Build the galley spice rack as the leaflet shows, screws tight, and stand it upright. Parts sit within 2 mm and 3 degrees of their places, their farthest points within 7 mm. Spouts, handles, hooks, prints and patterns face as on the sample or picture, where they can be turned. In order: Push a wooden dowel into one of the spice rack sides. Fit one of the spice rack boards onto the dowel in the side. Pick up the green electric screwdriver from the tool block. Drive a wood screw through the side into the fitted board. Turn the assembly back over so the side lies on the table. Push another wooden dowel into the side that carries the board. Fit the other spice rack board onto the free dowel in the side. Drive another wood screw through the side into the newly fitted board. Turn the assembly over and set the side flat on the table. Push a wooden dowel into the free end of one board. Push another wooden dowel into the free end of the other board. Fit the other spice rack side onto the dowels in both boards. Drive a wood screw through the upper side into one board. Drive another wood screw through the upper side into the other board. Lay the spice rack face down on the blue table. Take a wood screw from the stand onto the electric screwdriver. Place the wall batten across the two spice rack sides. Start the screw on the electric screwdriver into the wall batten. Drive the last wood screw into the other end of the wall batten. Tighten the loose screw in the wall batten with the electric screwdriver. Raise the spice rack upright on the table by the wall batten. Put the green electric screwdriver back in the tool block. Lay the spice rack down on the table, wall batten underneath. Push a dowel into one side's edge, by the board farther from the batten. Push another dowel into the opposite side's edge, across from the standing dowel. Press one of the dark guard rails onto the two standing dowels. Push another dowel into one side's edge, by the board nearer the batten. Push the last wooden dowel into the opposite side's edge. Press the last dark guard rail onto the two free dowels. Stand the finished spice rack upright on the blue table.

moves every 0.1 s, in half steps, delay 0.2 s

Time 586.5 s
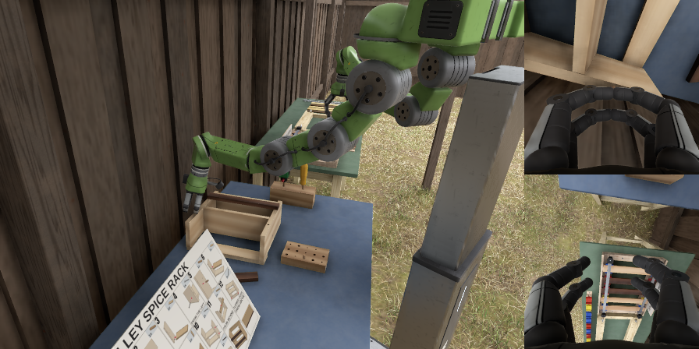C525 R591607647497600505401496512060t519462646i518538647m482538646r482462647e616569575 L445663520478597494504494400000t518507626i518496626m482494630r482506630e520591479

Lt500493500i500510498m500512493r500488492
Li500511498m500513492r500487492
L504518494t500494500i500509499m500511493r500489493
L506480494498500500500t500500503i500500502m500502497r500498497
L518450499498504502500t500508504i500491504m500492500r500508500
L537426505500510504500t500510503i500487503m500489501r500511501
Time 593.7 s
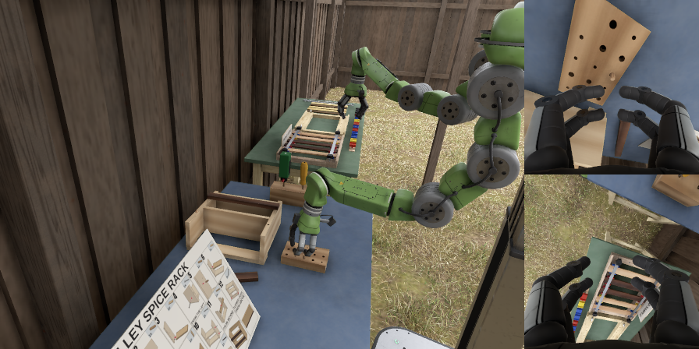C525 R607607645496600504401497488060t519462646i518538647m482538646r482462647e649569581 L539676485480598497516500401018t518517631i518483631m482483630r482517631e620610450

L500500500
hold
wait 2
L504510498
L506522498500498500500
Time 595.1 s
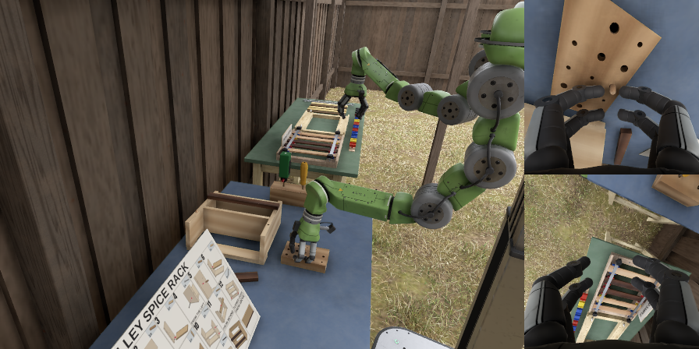C525 R607607645496600504401497488060t519462646i518538647m482538646r482462647e649569581 L539683485480598497516500401018t518517631i518483631m482483630r482517631e620611451

hold
Lt500494499i500505499r500495500
Lt500496500i500506500m500505500r500495500
Lt500497500i500505500m500505500r500495500
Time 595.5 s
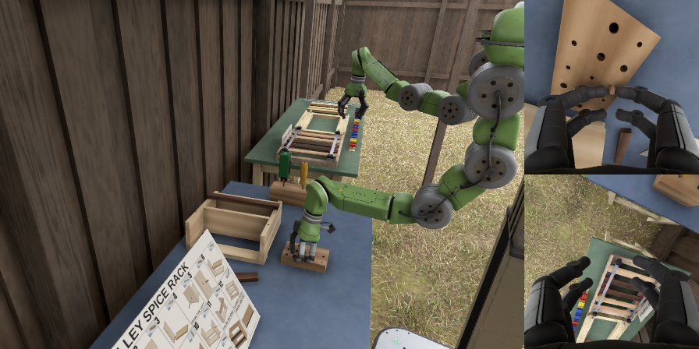C525 R607607645496600504401497488060t519462646i518538647m482538646r482462647e649569581 L539683485480598497516500401011t518513631i518486631m482486630r482514631e620611451

Lt501500500i500502500m500505500r500495500
Lt500502499i500499499m500505500r500495500
Lt500500499i500502499m500502500r500498500
Lt500497498i500505498m500502498r500498498
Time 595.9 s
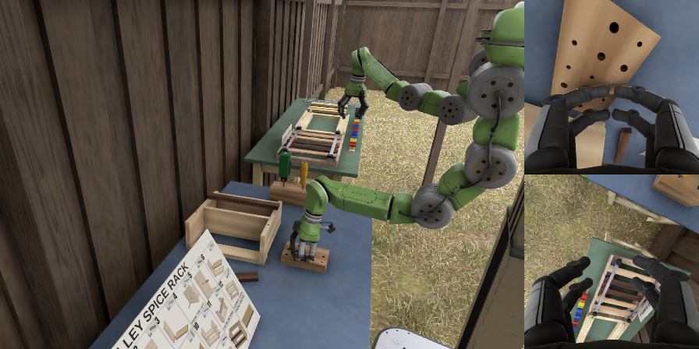C525 R607607645496600504401497488060t519462646i518538647m482538646r482462647e649569581 L539683485480598497516500401005t519510631i518489631m482492630r482508631e620611451

L500500498t500495498i500508496m500505496r500495496
hold
Lt500495498
L502498498498502500500
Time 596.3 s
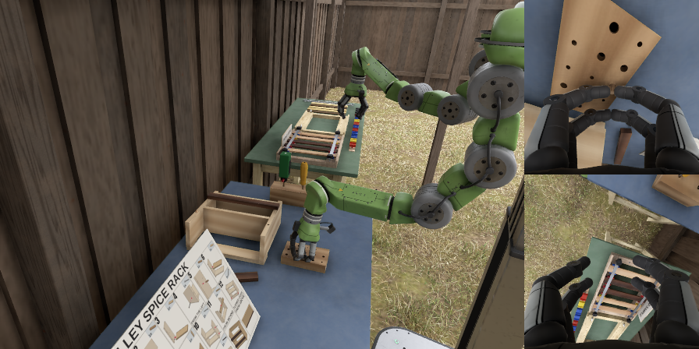C525 R607607645496600504401497488060t519462646i518538647m482538646r482462647e649569581 L539683485480598497516500401003t519510630i518491630m482493629r482506630e620611451

L502496498
L500492498i500507497
L500488498
L500484498
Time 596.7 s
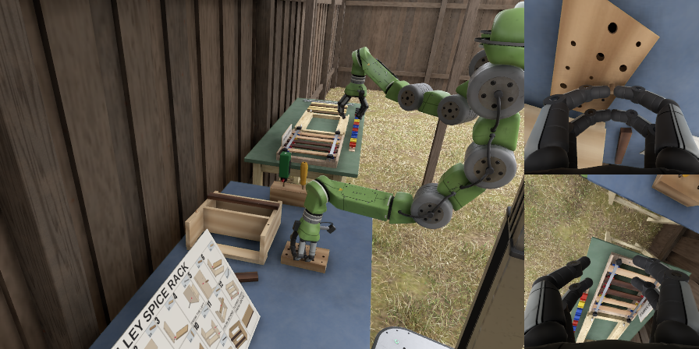C525 R607607645496600504401497488060t519462646i518538647m482538646r482462647e649569581 L539683485480598496515499401003t519509631i518491630m482494629r482506629e620611451

L502484498
L502484498
L502484498
L502484498
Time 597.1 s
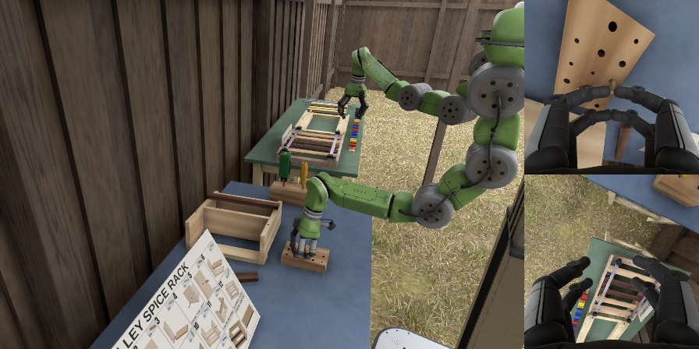C525 R607607645496600504401497488060t519462646i518538647m482538646r482462647e649569581 L539680485479598496516499401002t519509631i518491631m482494629r482506629e620611451

L502490498
hold
L500498498
hold
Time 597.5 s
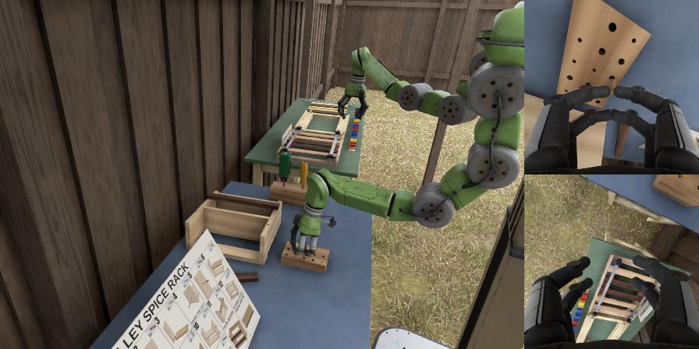C525 R607607645496600504401497488060t519462646i518538647m482538646r482462647e649569581 L540678485479598496516499401002t519509631i518491631m482494629r482506629e620610451

hold
hold
L502482498
L498464500498500500500
L481452512496502498500t500497498i500506497
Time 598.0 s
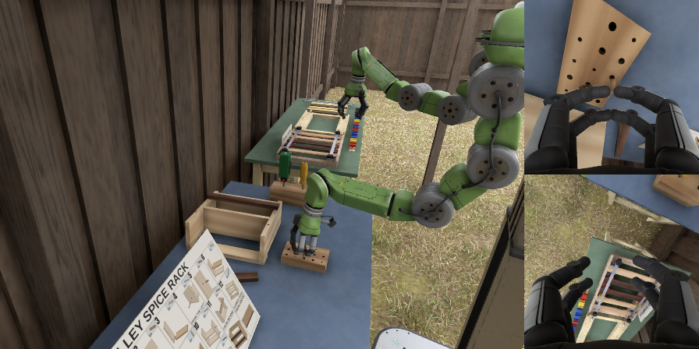C525 R607607645496600504401497488060t519462646i518538647m482538646r482462647e649569581 L539677485480598496516499401002t519509631i518491631m482494629r482506629e620610451

L464450523494504494500
L444442532496504496500m500503499
L435438537496504500500
L429434542498506502500
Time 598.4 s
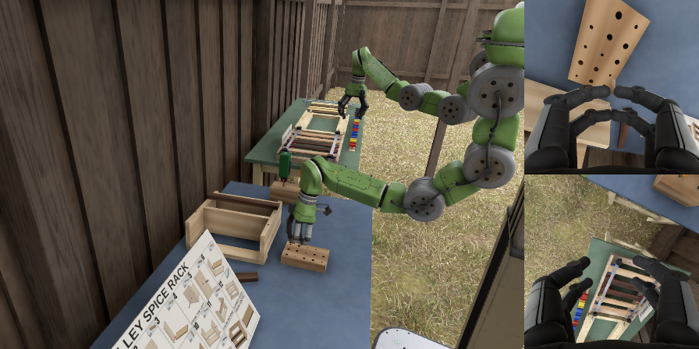C525 R607607645496600504401497488060t519462646i518538647m482538646r482462647e649569581 L536669487481598494514496401003t519509631i518491631m482494629r482506629e615608454

L431434539498506502500
L435442537498506502500
L442458533498506502500
Re498498502 L450482526500506504500e452478528
